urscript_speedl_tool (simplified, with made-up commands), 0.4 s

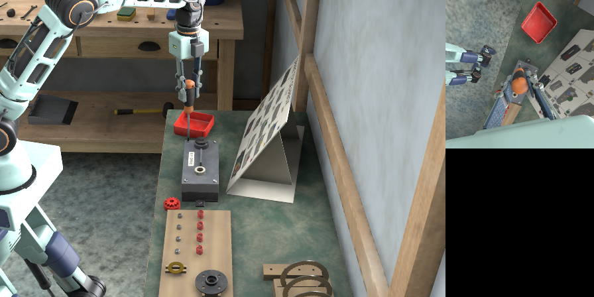R -76 814 1496, 0 100 -1, 78 1 62, 32. Base. Camera 1051, 1 56 83, 100 -3 0

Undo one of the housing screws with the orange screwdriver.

speedl(in_tool([0.003, 0.002, 0.000, -0.01, 0.00, -1.71]), a=5)
rq_move(255)
set_base([0.000, 0.000, 0.000])
